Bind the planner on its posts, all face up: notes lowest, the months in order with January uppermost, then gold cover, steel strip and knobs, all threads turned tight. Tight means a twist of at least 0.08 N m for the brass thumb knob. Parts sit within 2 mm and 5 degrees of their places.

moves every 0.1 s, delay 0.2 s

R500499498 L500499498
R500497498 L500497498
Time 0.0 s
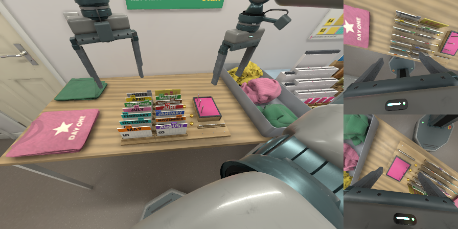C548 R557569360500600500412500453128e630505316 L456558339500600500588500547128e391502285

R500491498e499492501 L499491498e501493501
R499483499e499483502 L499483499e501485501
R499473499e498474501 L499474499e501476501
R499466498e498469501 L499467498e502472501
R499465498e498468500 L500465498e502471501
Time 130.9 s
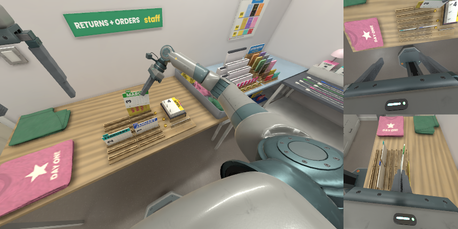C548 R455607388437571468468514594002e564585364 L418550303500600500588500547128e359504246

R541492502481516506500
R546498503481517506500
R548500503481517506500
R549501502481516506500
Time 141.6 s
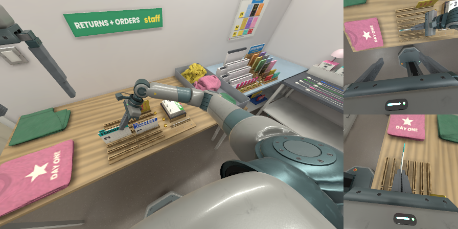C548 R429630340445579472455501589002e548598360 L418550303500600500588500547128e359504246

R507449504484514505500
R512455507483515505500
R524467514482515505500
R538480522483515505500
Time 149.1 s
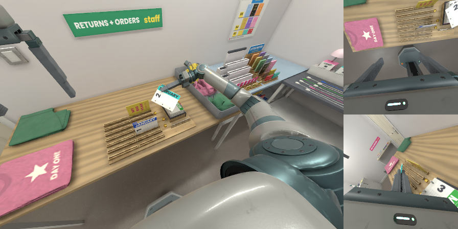C548 R484609394408531475512581557002e599599347 L418550303500600500588500547128e358504246

R520522522484519505500
R520522522483519505500
R520522522483519505500
R520522522483519504500
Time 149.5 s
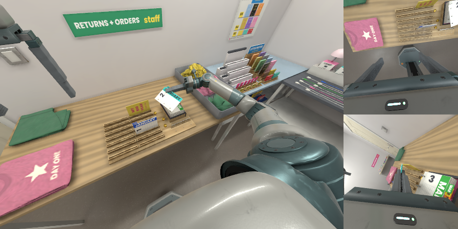C548 R490616402403523491518591538002e605603340 L418550303500600500588500547128e358504246

R521523522484519504500
R520522521485519504500
R519523519486517504500
R513522514489513503500
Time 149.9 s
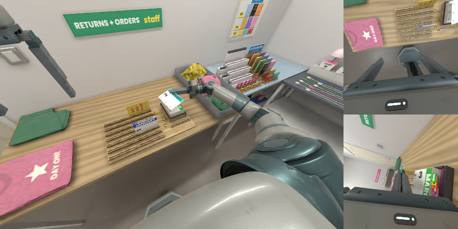C548 R497624410402518507519597517002e610606334 L418550303500600500588500547128e358504247

R508522508493508502500
R503519503
R501514501
R500508499
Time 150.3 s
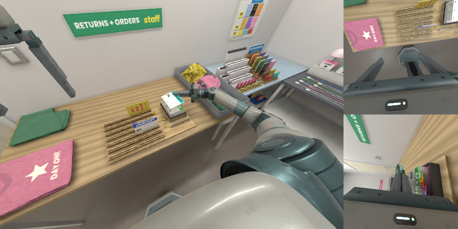C548 R501632414403516519517599503002e612610330 L418550303500600500588500547128e358504247

hold
R500500498
hold
hold
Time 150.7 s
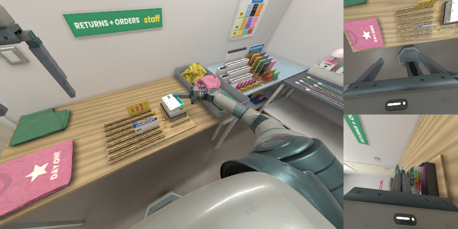C548 R501635415403516520517599502002e611612329 L418550303500600500588500547128e358504247

hold
hold
R498498498
hold
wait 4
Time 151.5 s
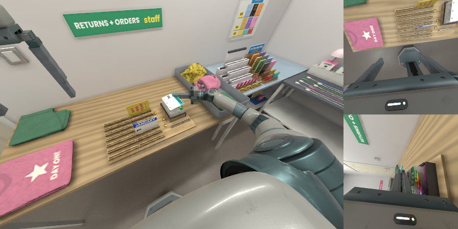C548 R501634414403516520517599502002e611612329 L418550303500600500588500547128e358504247

R499499499
R499501499500500501500
R499503499
R499507499
R499510498
R500511498
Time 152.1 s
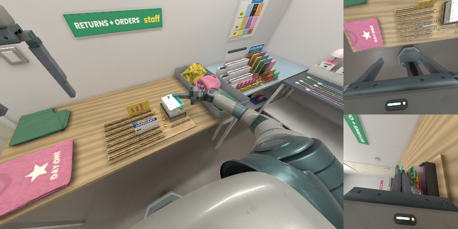C548 R501635415403515520516599502002e610612329 L418550303500600500588500547128e358504247

R500510498
R500506499
hold
hold
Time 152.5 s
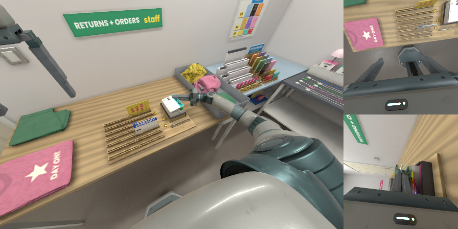C548 R501639414403515520516599502002e609614329 L418550303500600500588500547128e358504247

hold
R499498499502500497500
R498497499503499494510
hold
hold
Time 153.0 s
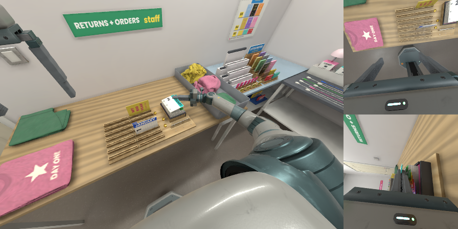C548 R501640414403515519516599502002e608615329 L418550303500600500588500547128e358504247

hold
R501498498
R507498497
R515497495
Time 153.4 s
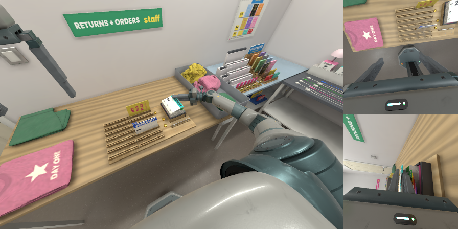C548 R500639414404520519521598505012e609612330 L418550303500600500588500547128e358504247

R527496492
R534494489501499499503
R533490485504496499500
R527485483508493498508
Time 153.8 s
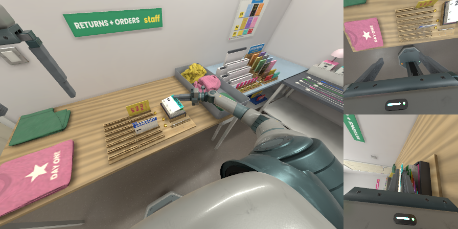C548 R506639413404520519521598505012e614610327 L418550303500600500588500547128e358504247

R517480481512488497500
R510477480515485496504
R505476479517483495500
R500476477518483495500
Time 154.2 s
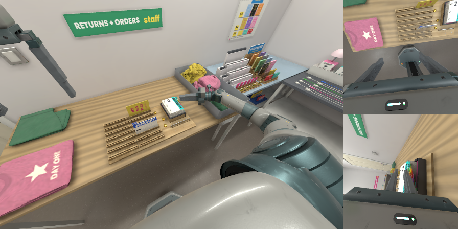C548 R514635409403520515522597512020e619607325 L418550303500600500588500547128e358504247

R491479474518483495500
R480484471518482495500
R469489468518482495500
R463492466518482495500
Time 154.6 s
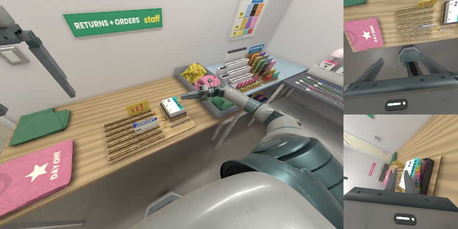C548 R514628402403524501523591535024e620603327 L418550303500600500588500547128e358504247

R460493466518483495500
R460493465518483495500
R459493465518483495500
R459494465517482494500
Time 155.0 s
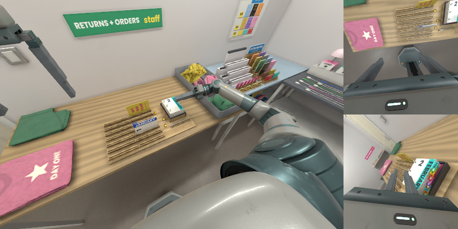C548 R504625392406531488519580556024e617602331 L418550303500600500588500547128e358504247

R459494466517482494500
R460494467517482494500
R463495469518483495500
R467497472518483495500
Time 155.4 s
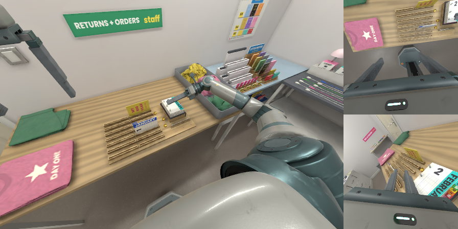C548 R491624382411540476511567574024e610603337 L418550303500600500588500547128e358504247

R474500476518483495500
R481502481518483495500
R486504485518483495500
R488505488518482495500
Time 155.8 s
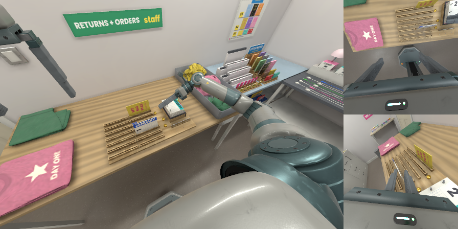C548 R480623372419550469498550586024e601603343 L418550303500600500588500547128e358504247

R489506488518482495500
R489506489518482495500
R489506488517483495500
R489505489517483495500
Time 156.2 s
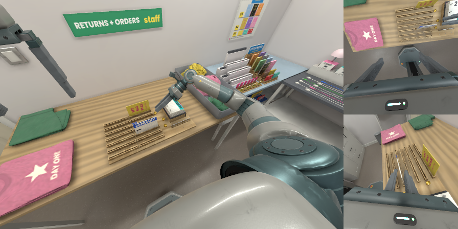C548 R475625368429561465483533593024e594601348 L418550303500600500588500547128e358504247

R489505489517483495500
R489508490517484495500
R487516489514487496500
R487526489510491497500
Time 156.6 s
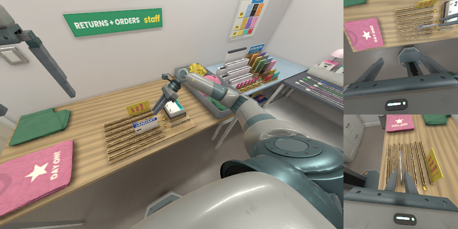C548 R472627365439571465466516593024e587600352 L418550303500600500588500547128e358504247

R490535490506495498500
R494539493
R497532495
R499522497
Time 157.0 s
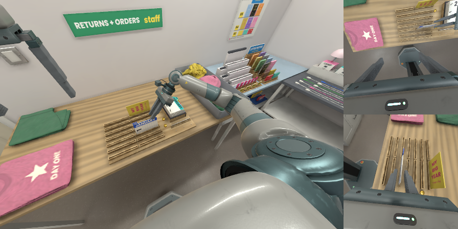C548 R468634362446578468455506589024e581601353 L418550303500600500588500547128e359504247

R500511498
R500504499500500500500
hold
R500499499500500500476
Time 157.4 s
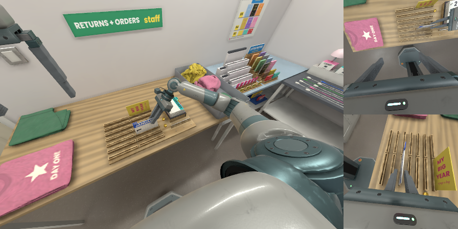C548 R467643361447578469455505589024e581605351 L418550303500600500588500547128e358504247

hold
hold
hold
hold
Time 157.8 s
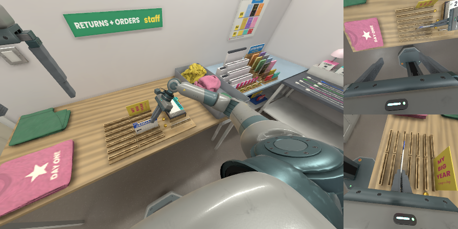C548 R467643361446578469455505589003e581605351 L418550303500600500588500547128e358504247

hold
R501492498
R501483498
R500464498
R500449498
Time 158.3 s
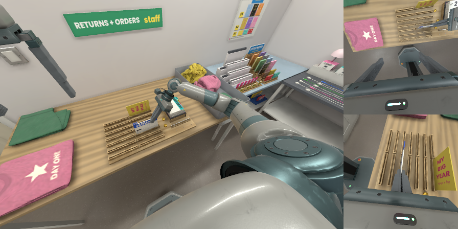C548 R467642361446578469455504589002e581605351 L418550303500600500588500547128e358504246

R500437498498501500500
R501433499496503501500
R501436500492507502500
R502442501487511504500
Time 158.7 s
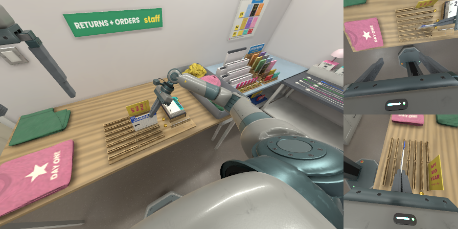C548 R467627361446578469456505589002e580599355 L418550303500600500588500547128e358504247

R503449502484514505500
R507456504482516506500
R515468509482516506500
R524481515482517506500
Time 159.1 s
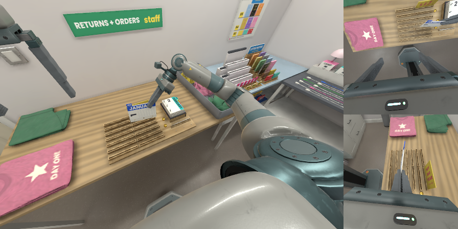C548 R468609362440572465466516593002e581593357 L418550303500600500588500547128e359504246

R531492521482517506500
R535498524482517505500
R536500525482517505500
R536500525482517505500
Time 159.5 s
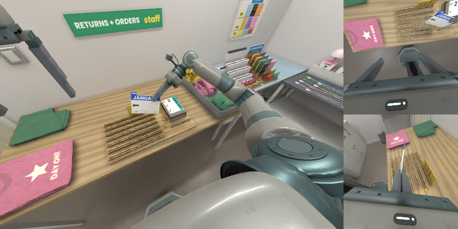C548 R475603367429560464482534592002e591593354 L418550303500600500588500547128e358504246

R537500526482517506500
R537501526482517506500
R535502525482517506500
R532504523482517505500
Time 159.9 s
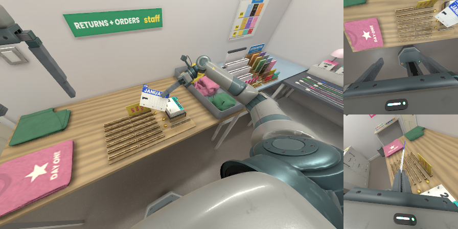C548 R487603375419549468497551586002e603594347 L418550303500600500588500547128e358504246

R526508519482516505500
R520513516482516505500
R515517512482517505500
R512518510482517505500
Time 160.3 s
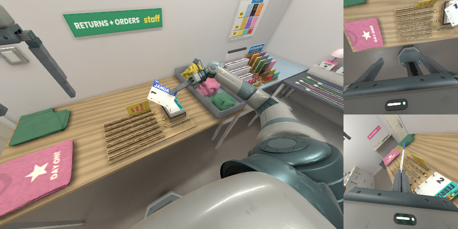C548 R497605383411538475508568573002e613594339 L418550303500600500588500547128e358504247

R511519510482517505500
R511519510482517505500
R511520510482517506500
R511520510482517506500
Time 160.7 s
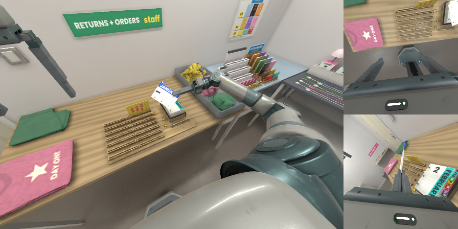C548 R501611387405528485516582555002e619596333 L418550303500600500588500547128e358504247

R511520510482517506500
R511520510482517505500
R512520510482517505500
R512520510483517505500
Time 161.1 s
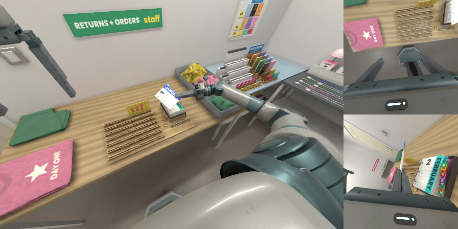C548 R504618391402520498519592534002e623599326 L418550303500600500588500547128e358504247

R512520510483516505500
R510521509485515504500
R508521506488511503500
R504521503493507502500
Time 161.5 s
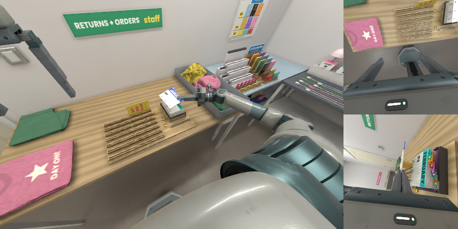C548 R508625395402516513518598512002e627602320 L418550303500600500588500547128e358504247

R502517501
R500513500
R500507499
hold
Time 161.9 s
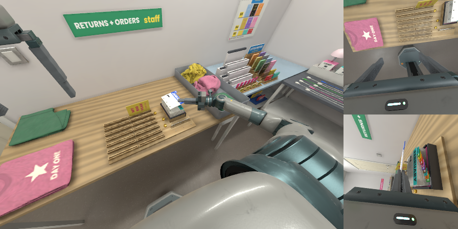C548 R510632396403515520516599502002e627605317 L418550303500600500588500547128e358504247

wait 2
R500499499
R500500499
R500501499
R499503498
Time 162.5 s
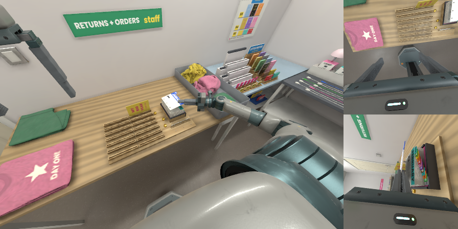C548 R510633396403515520516599502002e626606317 L418550303500600500588500547128e358504247

R499507498
R499510498
R500511499
R500509499
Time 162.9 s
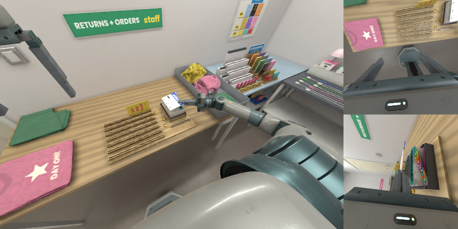C548 R510635396403515520516599502002e626608316 L418550303500600500588500547128e358504247

R500506499
hold
hold
hold
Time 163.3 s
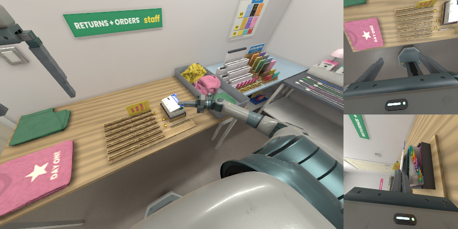C548 R510638396403515520516599502002e625610316 L418550303500600500588500547128e358504247

hold
R500498499500499500510
hold
hold
